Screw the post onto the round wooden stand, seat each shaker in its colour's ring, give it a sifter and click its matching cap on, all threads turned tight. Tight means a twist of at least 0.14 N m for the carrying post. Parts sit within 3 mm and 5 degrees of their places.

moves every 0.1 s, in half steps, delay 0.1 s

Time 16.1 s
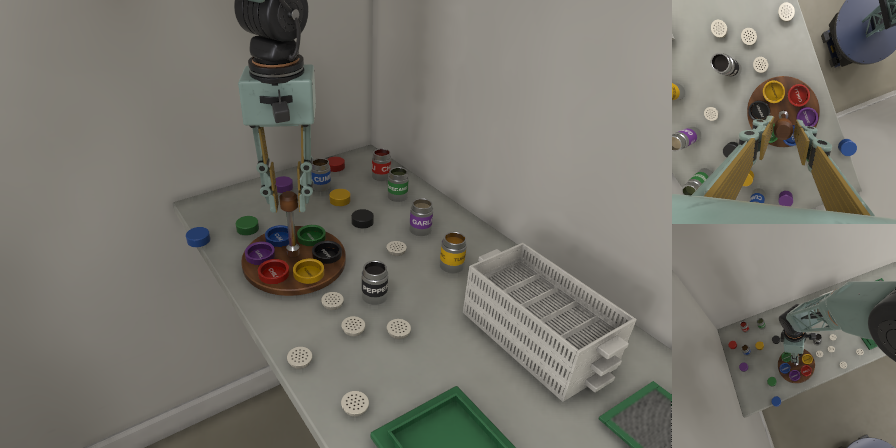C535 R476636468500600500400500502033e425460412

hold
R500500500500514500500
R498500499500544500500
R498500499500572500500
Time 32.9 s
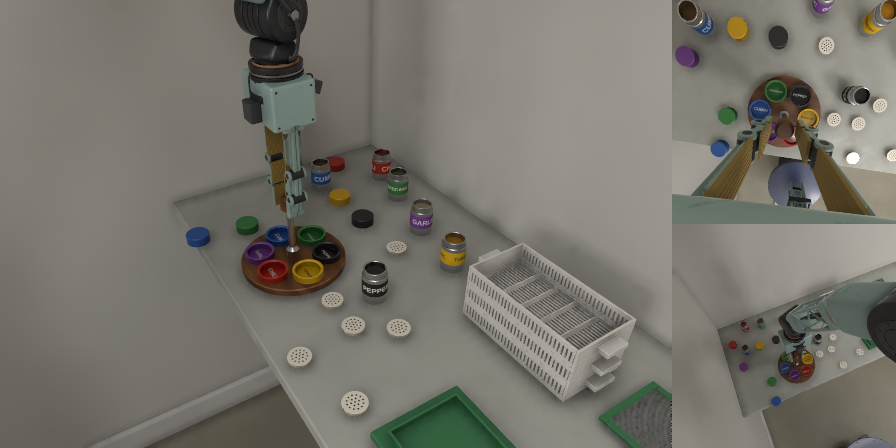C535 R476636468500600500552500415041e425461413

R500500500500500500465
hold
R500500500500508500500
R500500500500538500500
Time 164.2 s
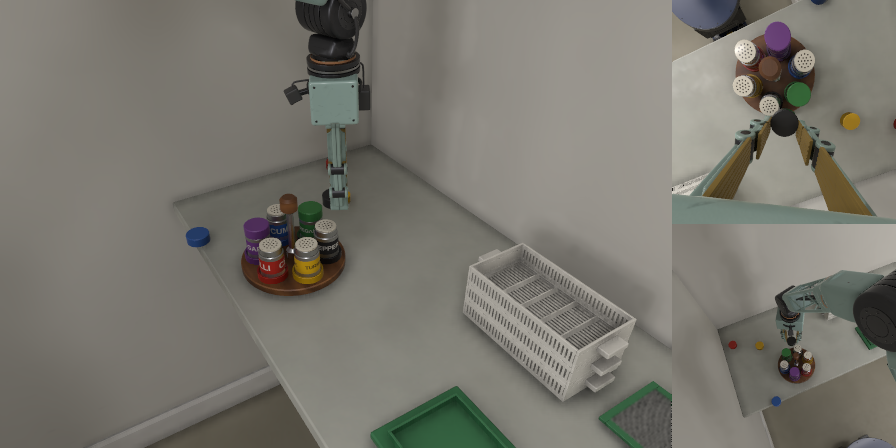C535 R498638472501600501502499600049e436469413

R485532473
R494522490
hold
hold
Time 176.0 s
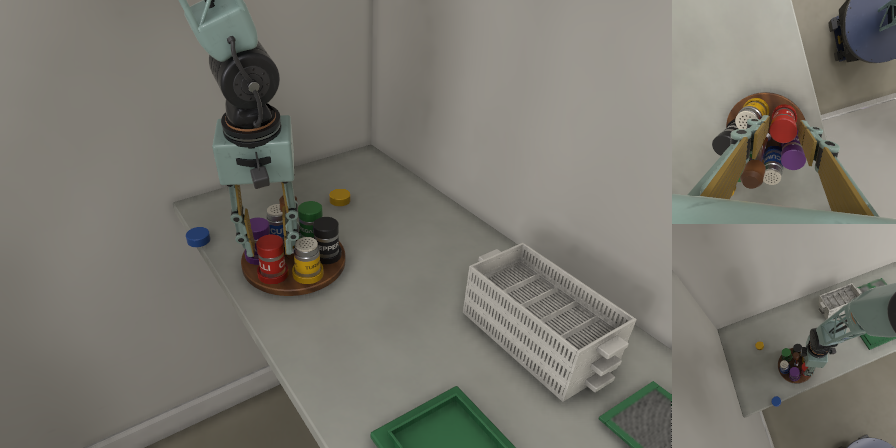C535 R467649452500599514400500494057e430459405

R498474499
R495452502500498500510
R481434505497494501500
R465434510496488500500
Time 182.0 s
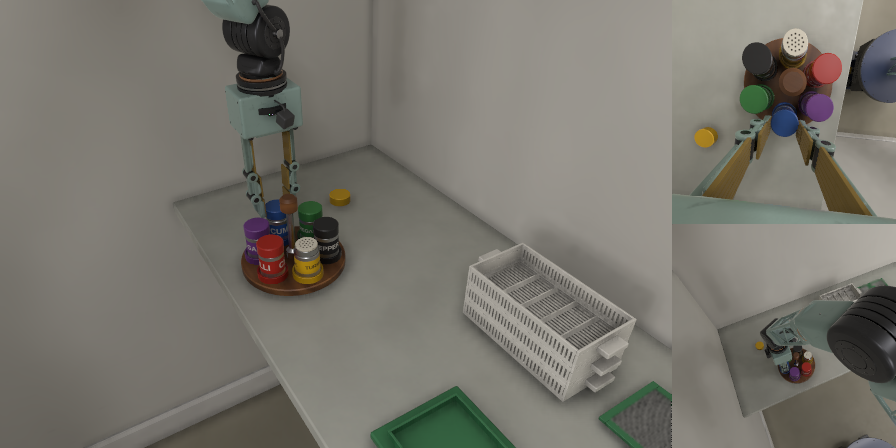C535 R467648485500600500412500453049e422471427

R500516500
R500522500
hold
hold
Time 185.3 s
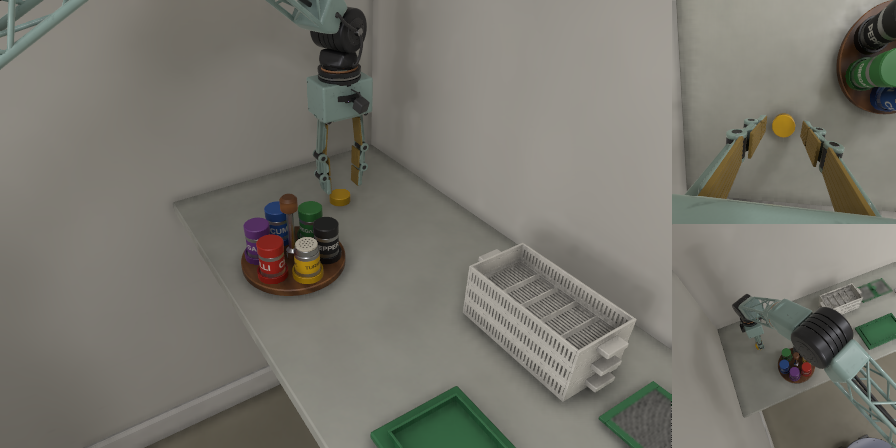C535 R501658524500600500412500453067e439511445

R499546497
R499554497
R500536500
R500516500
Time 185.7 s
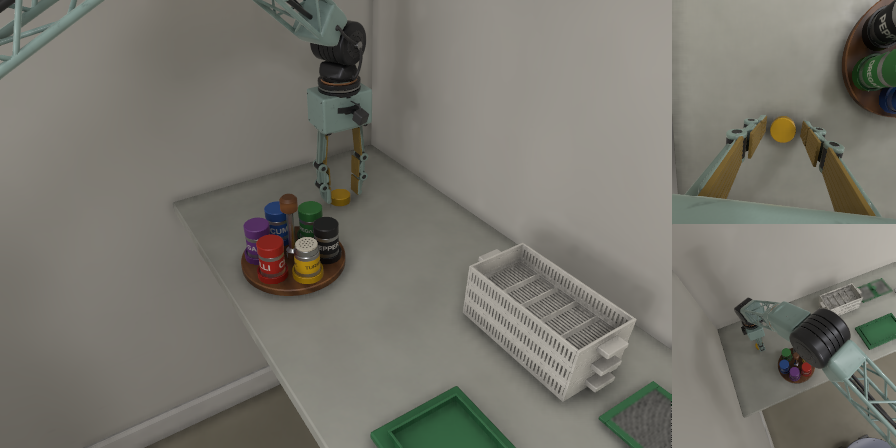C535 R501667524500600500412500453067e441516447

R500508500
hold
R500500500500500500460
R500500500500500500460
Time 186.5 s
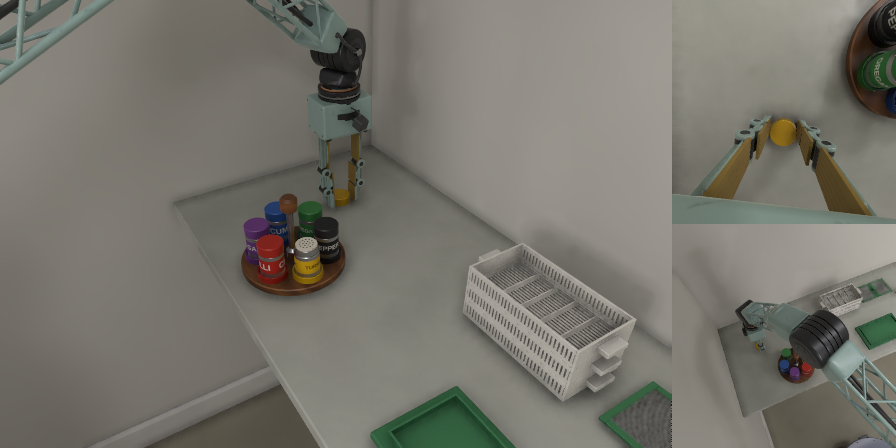C535 R501668524500600500412500453049e441516447

R501496498500500500490
R503476490500500500490
R504454477
R507434451
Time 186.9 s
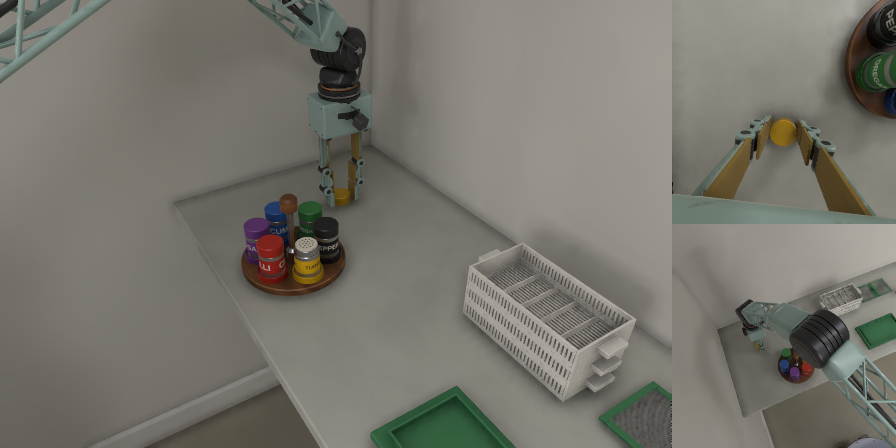C535 R502665522500600500412500453049e440512445

R510430428
R515432412
R516438406
R512442404
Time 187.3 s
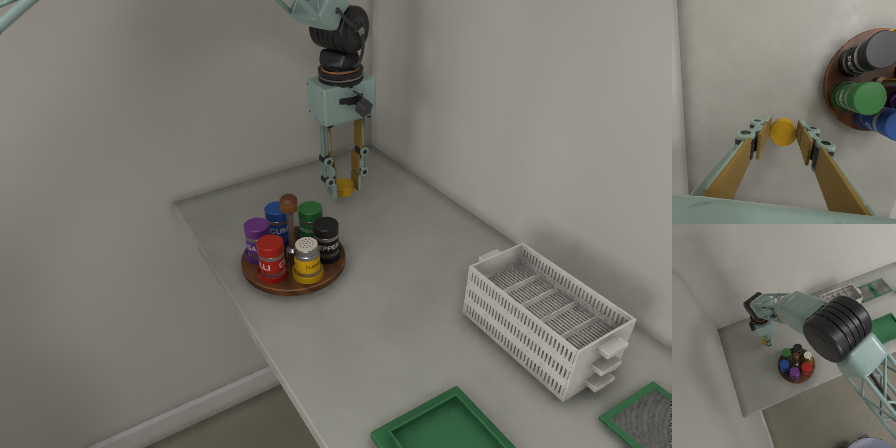C535 R504651508501600502412502453049e441494433

R507444401
R498444401
R488442402
R476440404
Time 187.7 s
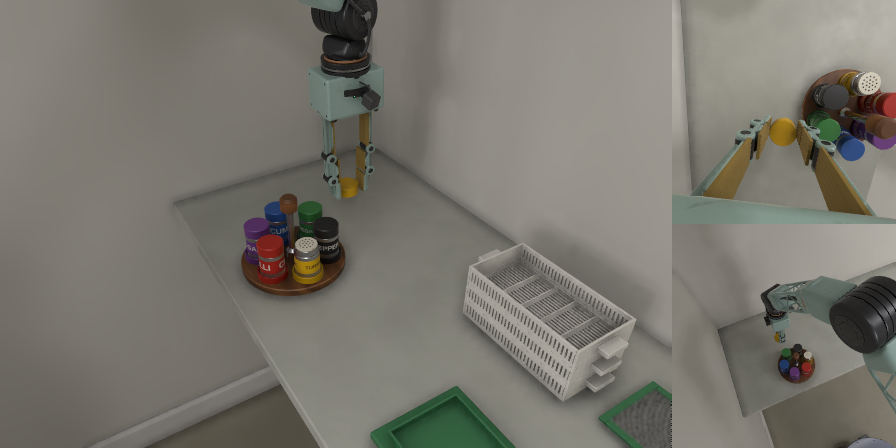C535 R504639487501600502412502453049e439477419

R466442408
R456444411
R449446415
R448460416
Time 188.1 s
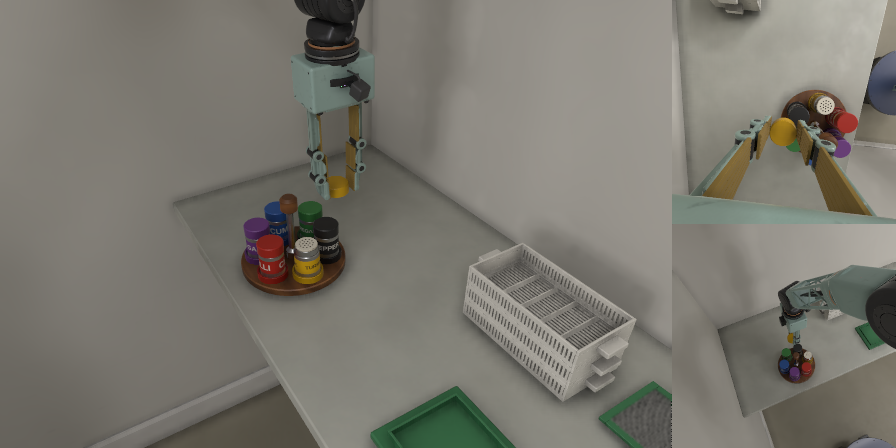C535 R497627469501600502412502453049e431461406

R450480422
R455518436
R465548451
R480574470
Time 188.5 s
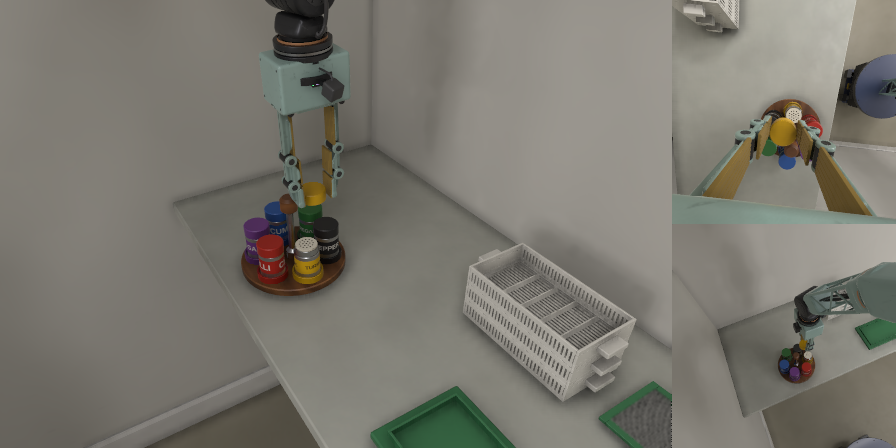C535 R487626454501600502412502453049e428454400

R490580485
R497568496
R498550499
R498524499
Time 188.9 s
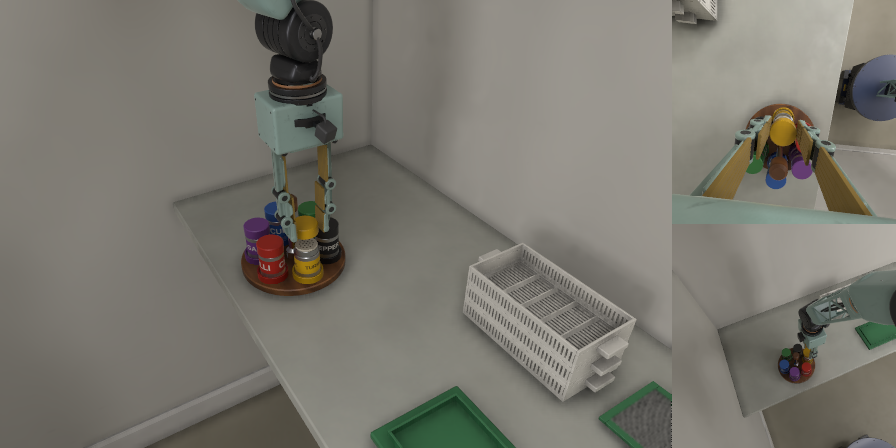C535 R485641451499600500412499453049e433462405

hold
hold
hold
R502510501
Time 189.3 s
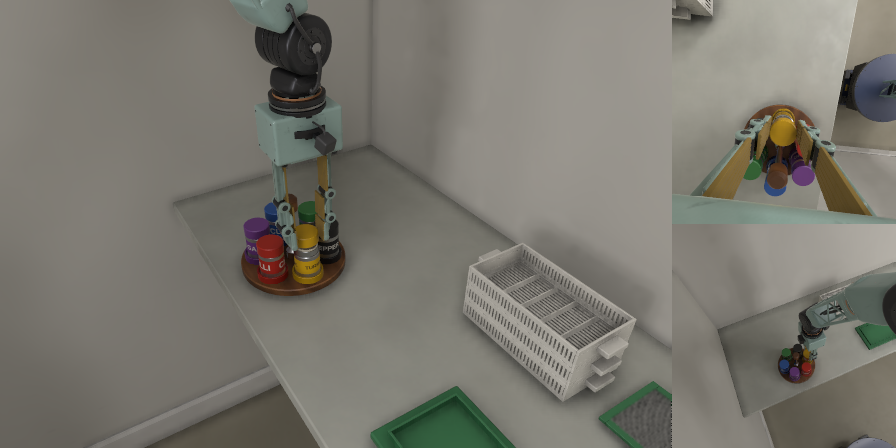C535 R485643451500600500412500453049e434462405

R502520501
R502526501
R500524500
R500520500
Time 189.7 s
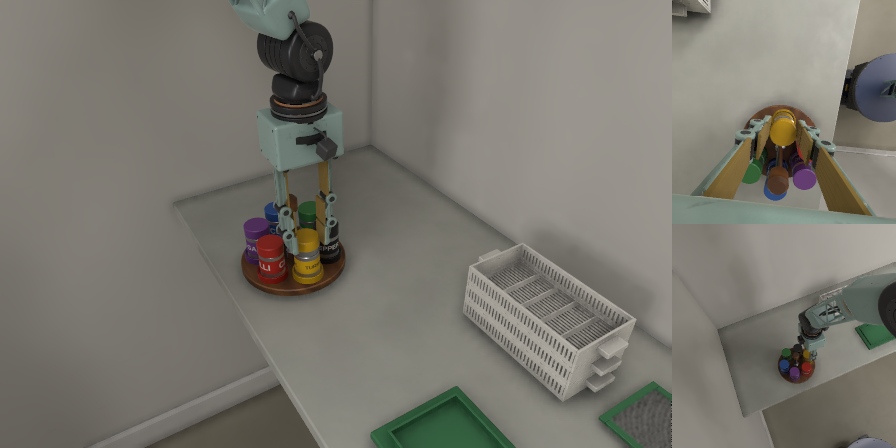C535 R485646451500600500412500453049e436465407

R500518500
R500514500
R500520500
hold
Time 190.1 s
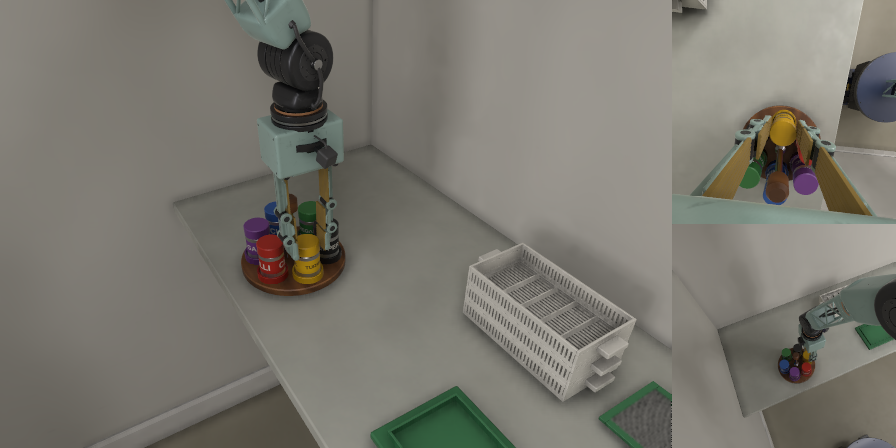C535 R485649451500600501412500453049e437466407

hold
R500510500
R500502500498498499510
R500500500498498499508
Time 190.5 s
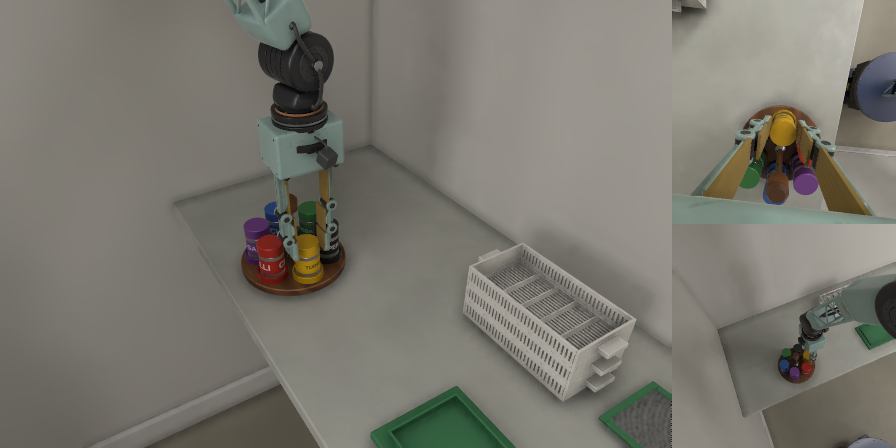C535 R485649451500600501412500453049e437466407

hold
hold
R502496501
R502478501
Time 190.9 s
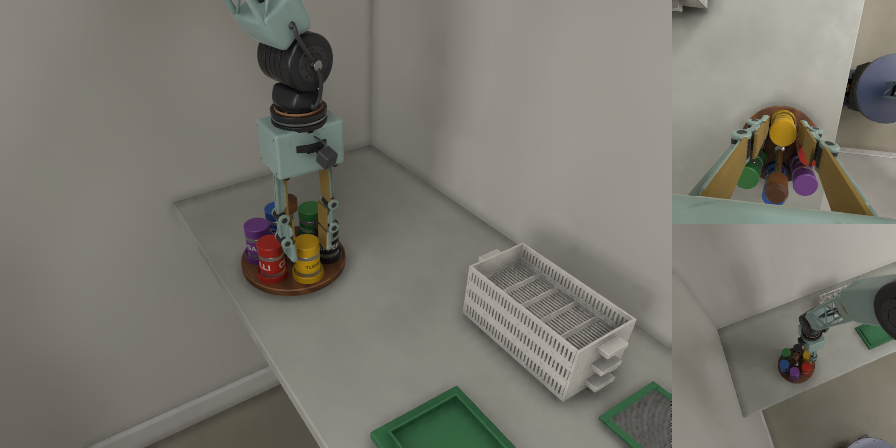C535 R485649451500600500412500452057e436466408

R500458500
R500434496
R504422493500500500533
R507412488
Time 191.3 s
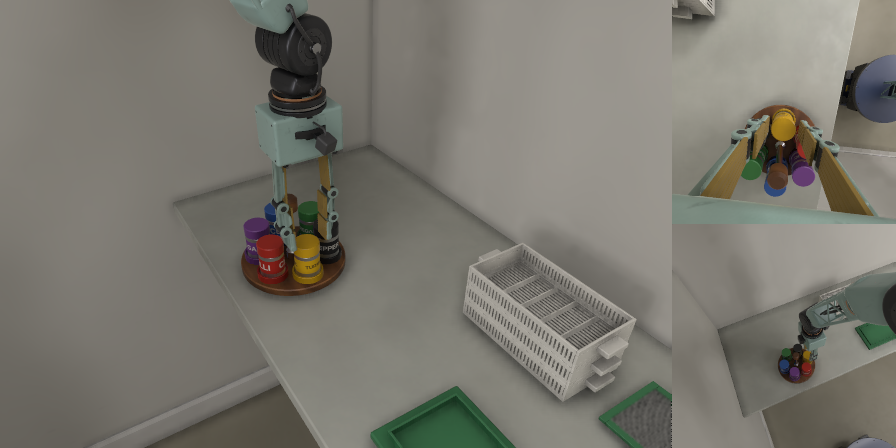C535 R485639451501600500412501452057e431458402

R510410483
R512418479
R513428477
R510444483
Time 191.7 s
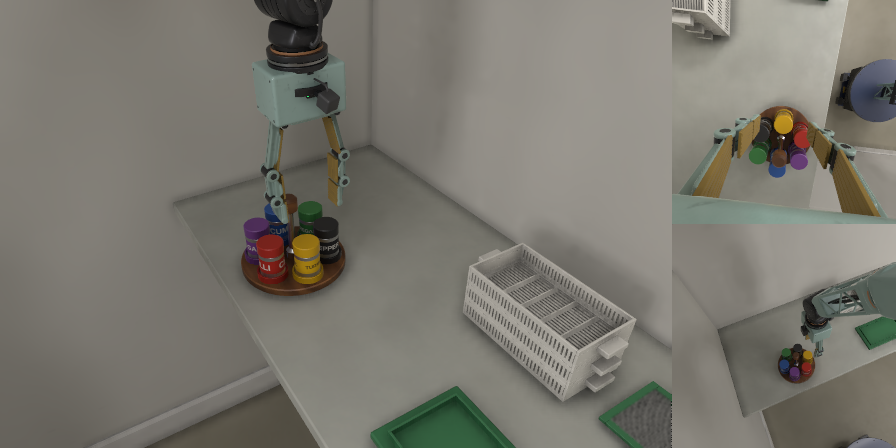C535 R487621447501600501412501452090e425449393

R508458486
R504478493
hold
R500502500
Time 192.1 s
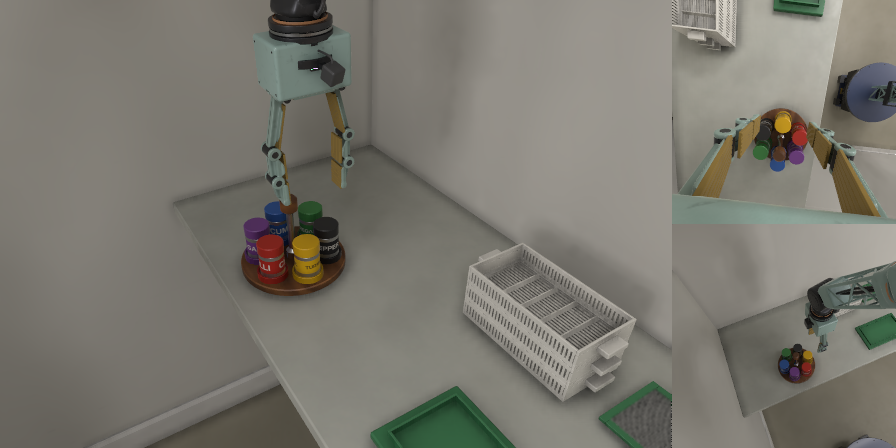C535 R489613444500600501412501452090e423446390

hold
hold
hold
hold
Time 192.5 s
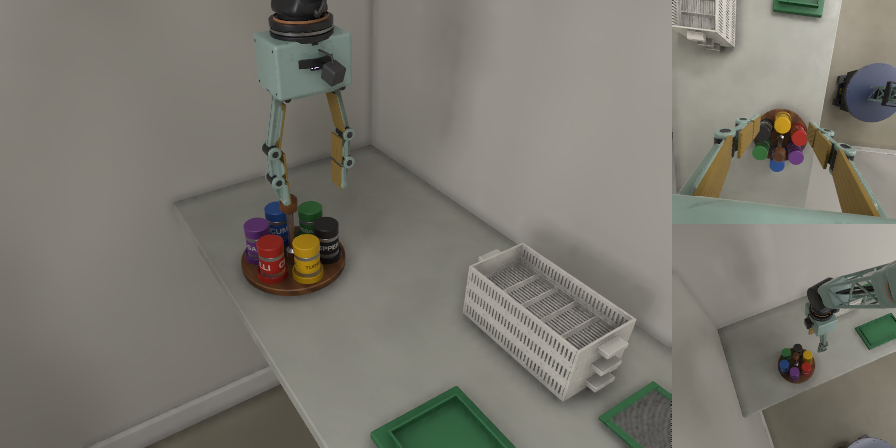C535 R489614444500600500412500452090e423447391

hold
hold
hold
hold
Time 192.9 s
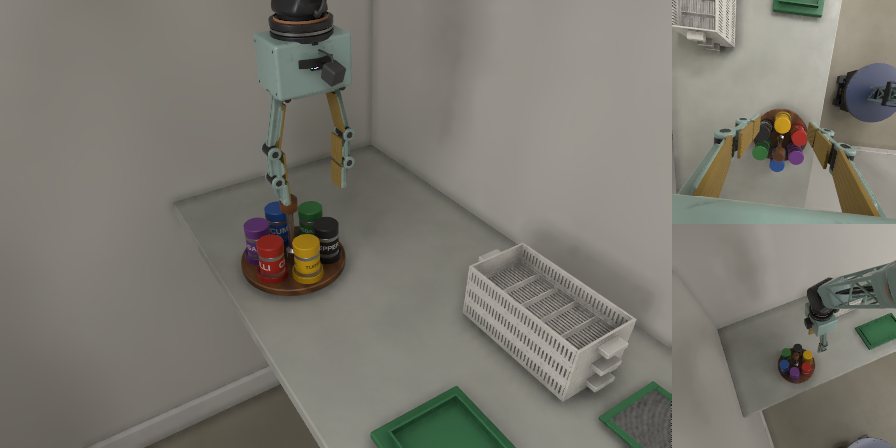C535 R489614444500600500412500452090e423447391

hold
hold
hold
hold
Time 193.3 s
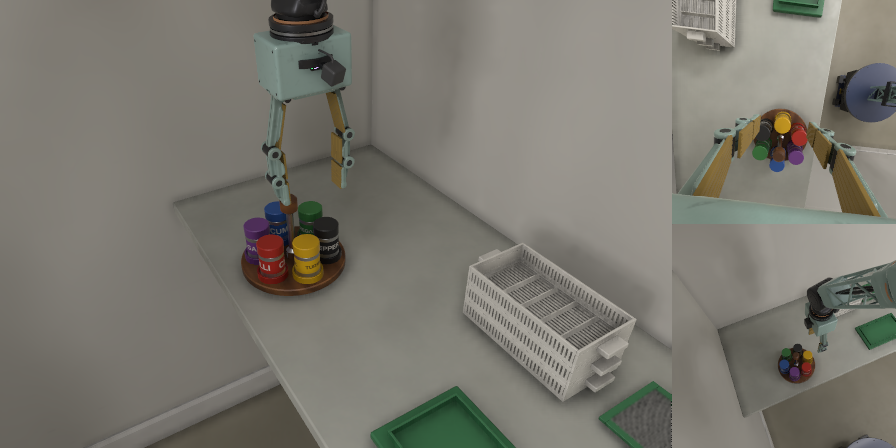C535 R489614444500600500412500452090e423447391

done
